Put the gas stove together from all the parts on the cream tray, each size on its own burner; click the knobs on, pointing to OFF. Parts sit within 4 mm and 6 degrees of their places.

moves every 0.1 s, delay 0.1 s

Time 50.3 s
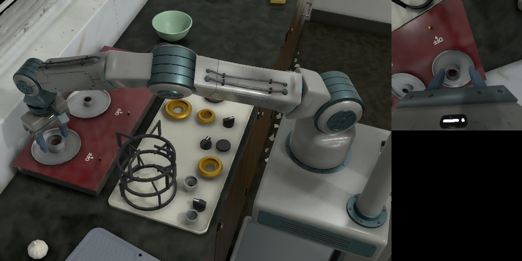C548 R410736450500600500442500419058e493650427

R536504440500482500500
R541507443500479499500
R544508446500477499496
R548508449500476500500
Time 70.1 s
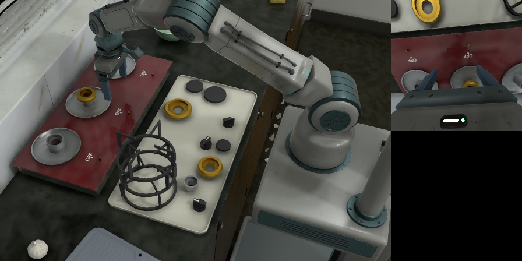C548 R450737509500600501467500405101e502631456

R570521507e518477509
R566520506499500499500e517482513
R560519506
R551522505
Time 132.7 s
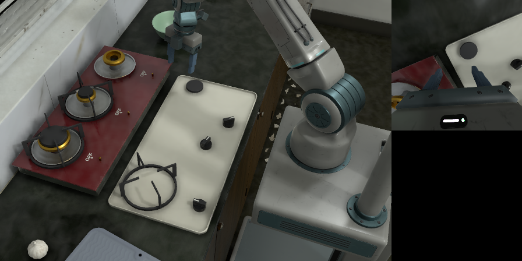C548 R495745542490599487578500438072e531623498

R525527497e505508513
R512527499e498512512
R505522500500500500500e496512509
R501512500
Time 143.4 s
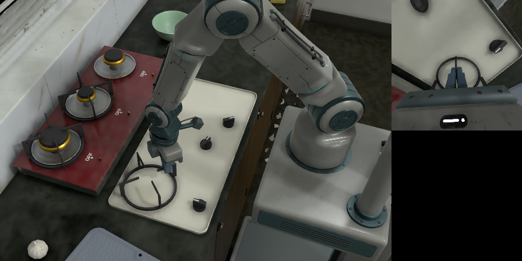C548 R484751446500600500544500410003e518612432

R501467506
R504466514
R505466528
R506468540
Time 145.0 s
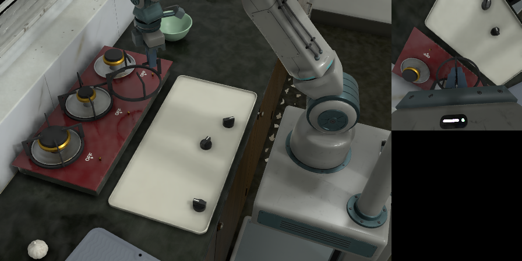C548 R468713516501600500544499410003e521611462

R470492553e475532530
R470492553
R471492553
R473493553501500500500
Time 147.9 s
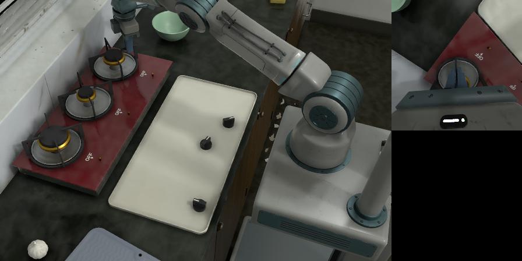C548 R448737556500600500544500410003e505654494

R500500500500500500512
hold
hold
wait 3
R500489500
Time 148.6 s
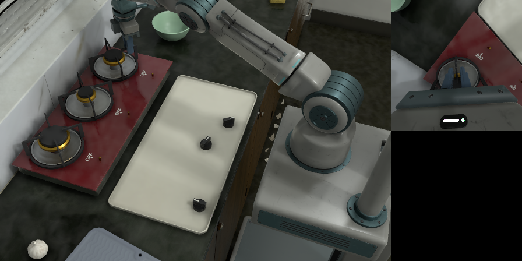C548 R448737556500600500544500410015e505654494

R501478498
R506473492500501500500
R514478483500504500500e503466479
R525484469500517500500e504453465
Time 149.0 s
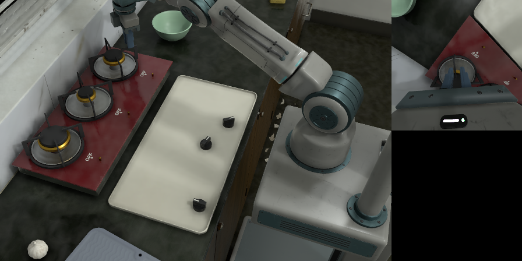C548 R450729553500600500542500409015e507645490

R535489456500531500504e507447455
R540497450500543500500e509452452
R540505451500549500503e507464454
R537513454499553500500e504475458
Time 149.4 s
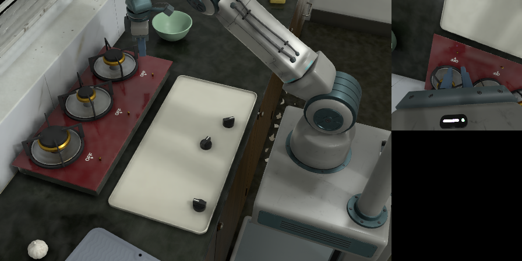C548 R465727535499600500490500400022e510626471

R535517457499553500500
R534519459499553499500
R533518460500553499504
R532518460500553499500e499494465
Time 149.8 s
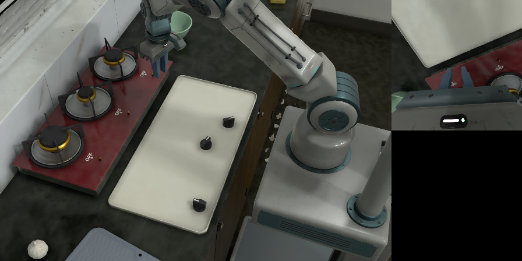C548 R479734518500600500425500434026e510620457

R532518459500553500500e499496466
R534519458500552500500e500497468
R535519457500552500500e501497469
R538521453499551500500e502497470
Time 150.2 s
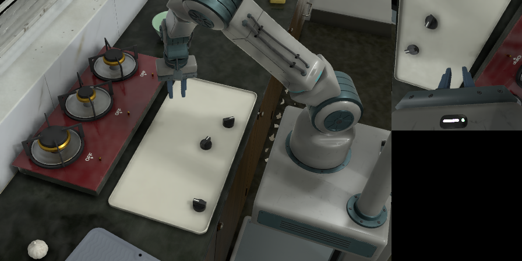C548 R493741501500600501400500501026e511619444

R539522450499548500500
R538521453500537500500
R533519459500525500500
R524518472500512500500
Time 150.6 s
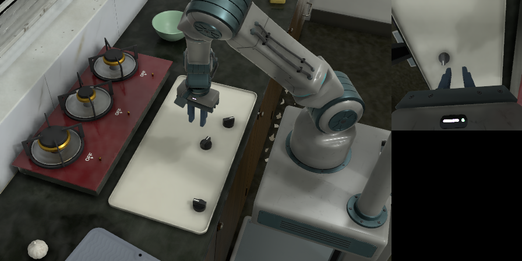C548 R508750483500600501415499552026e513617436

R514516483
R505510493
hold
R500500500
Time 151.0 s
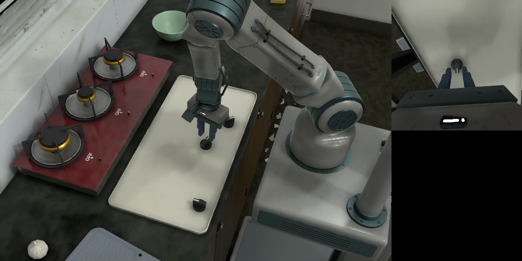C548 R511754478500600501417500555026e512618437

hold
hold
R499508500499501500500e492509499
R498516500499502500500e486516502
R498518500500502500500e485517504
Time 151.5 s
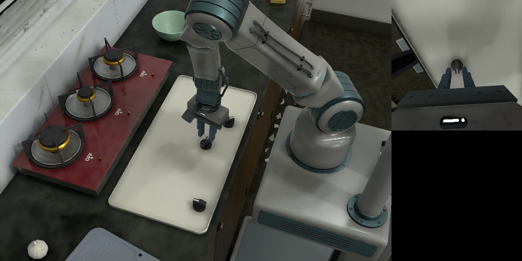C548 R511757478500600500417500556026e509621437

R499514500e490511505
R500507500
hold
hold
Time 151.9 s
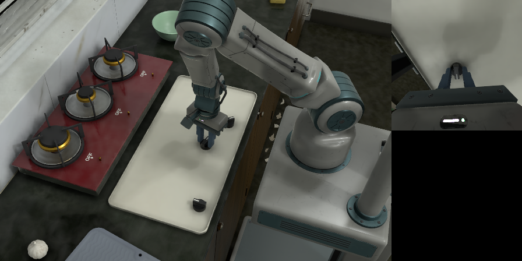C548 R511761478500600500418500557026e506624439

R500500500500500500474
R500500500
hold
hold
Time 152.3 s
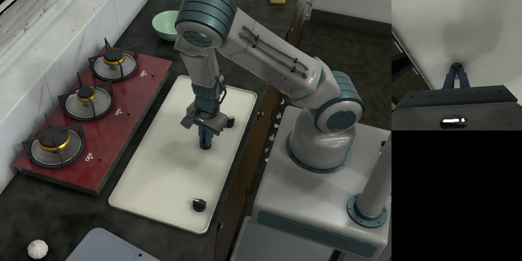C548 R511761478500600500418500557010e506624439

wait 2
R500488500
R499478500
R494473498
R485477495500497499500
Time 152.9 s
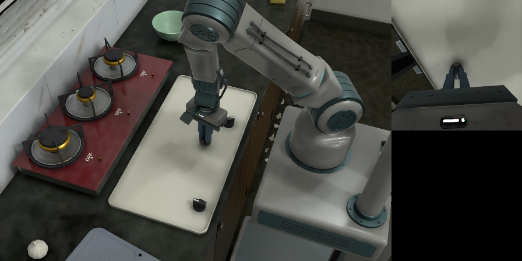C548 R510754478499600500418499557010e512618436

R467479490500486499500
R452481486500473500500
R443481483500460500500e504501476
R441482483500452500500e501503482
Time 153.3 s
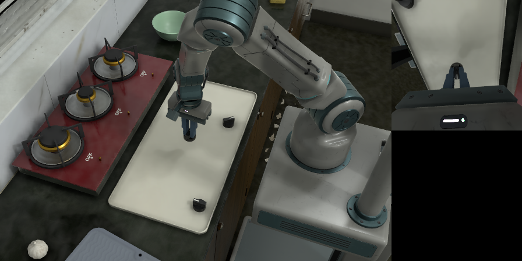C548 R493746473500600500404500527010e515616427

R443482484500448500500
R446483484500448500500
R447483485500449500500
R446485484500449500500
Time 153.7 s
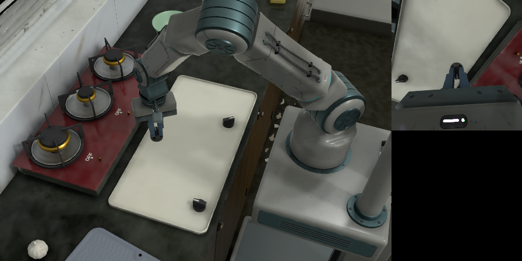C548 R470739466501600500410501456010e515617424

R442489484499449500500e487512505
R440495483499451500500
R443503483499461501500
R450509485500473501500
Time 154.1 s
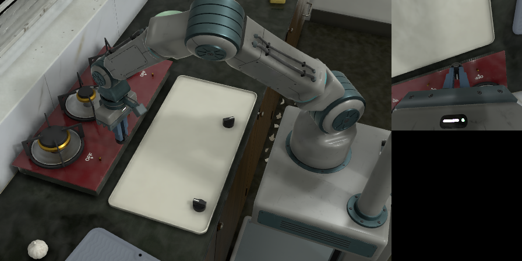C548 R447736459501600500456500410010e508624427

R465514490500486501500
R479515494
R491510497
hold
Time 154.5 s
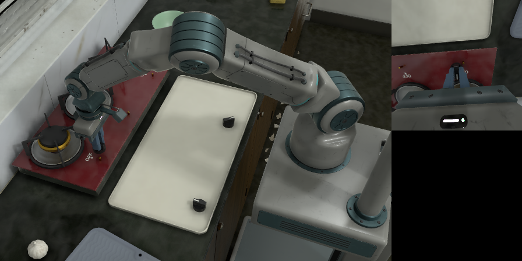C548 R437742456500600500468500405010e502632427

hold
hold
R502501495
R503502489
R503503486
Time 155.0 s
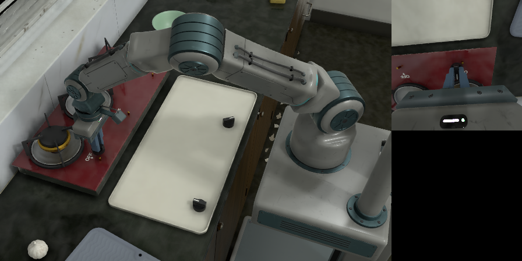C548 R437742455500600500467500405010e502631426

R502503488
hold
R500501498
hold
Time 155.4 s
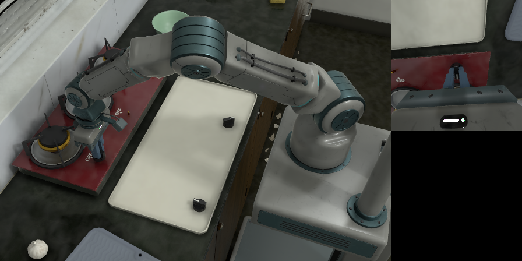C548 R438743451500600500467500405010e503631425

hold
R501501500
R501503500
R500505500
R499506501
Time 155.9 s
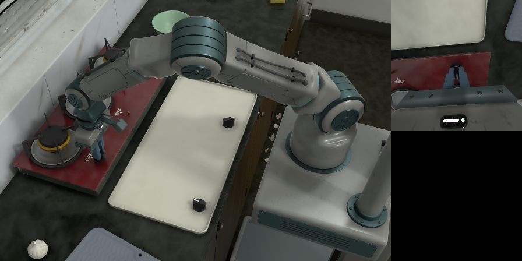C548 R438744451500600500467500405010e502632425

R500508501
R500510500
R500507500
R500506500
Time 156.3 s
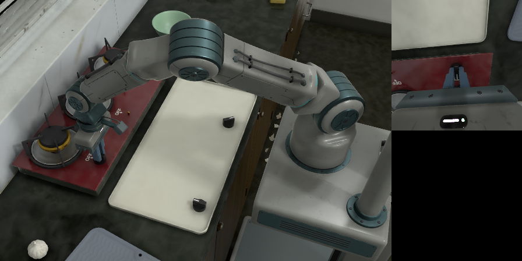C548 R438746451500600500467500405010e502633425

R500509500
R500511500
R500513500
R499515499
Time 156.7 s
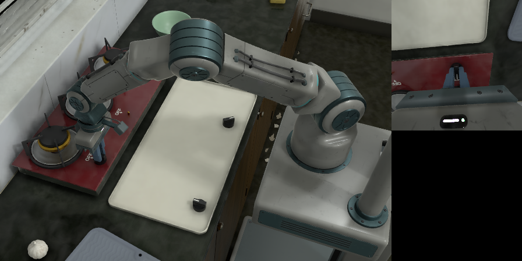C548 R438746451500600500467500406010e501633425

R499517499
R499520499
R498502500
hold
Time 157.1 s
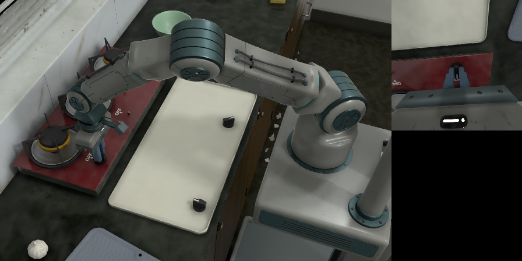C548 R438746451500600500467500405010e501633425

hold
hold
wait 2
R499500500
R499499500
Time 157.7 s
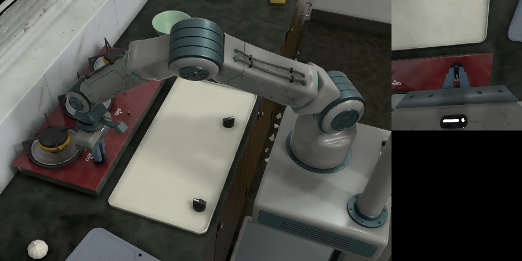C548 R438746451500600500467500405010e501633425

R499498500
hold
hold
R500500500
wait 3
R500500500500500500512
hold
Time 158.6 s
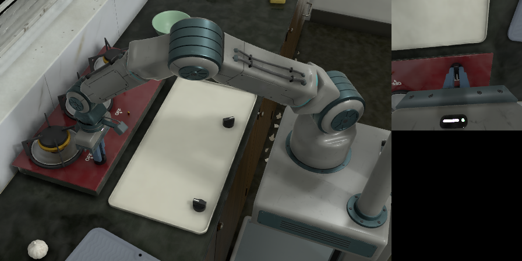C548 R438746451500600500467500405010e502633425

hold
hold
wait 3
R500489500
R502478501
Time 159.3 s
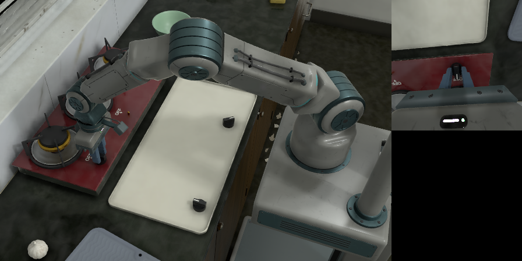C548 R438745451500600500467500405022e502632425

R510474506500501500500
R522479512500505500500
R538485521500517500500
R551491528500531500500
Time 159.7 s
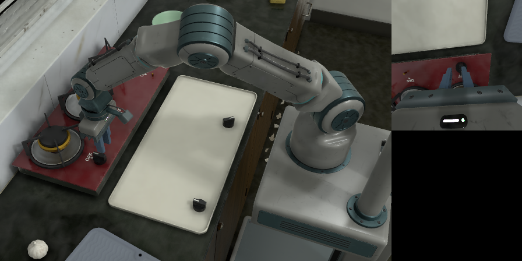C548 R446736456500600500459500409022e508623426

R557499531500543500500e519480500
R556506530500549500503e513487498
R553509528500551499500
R550510527500551499500
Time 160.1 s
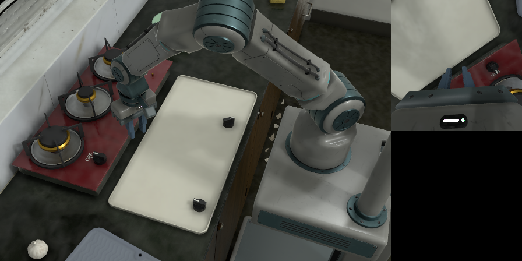C548 R468738468500600500412500452025e515616427

R548510527500551500500
R547510526500552500500
R547510526500552500500e497502505
R547510526500551499500
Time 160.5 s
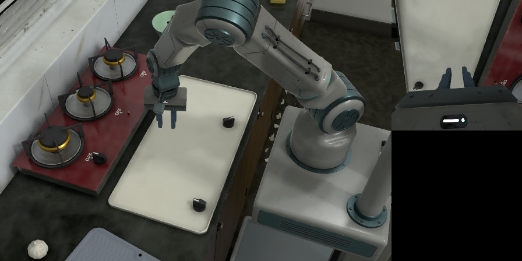C548 R487741478500600500403500523025e515615429

R549511526500551499500
R551511528500551500500
R556512530500550500500
R557512532500546500500e490508533
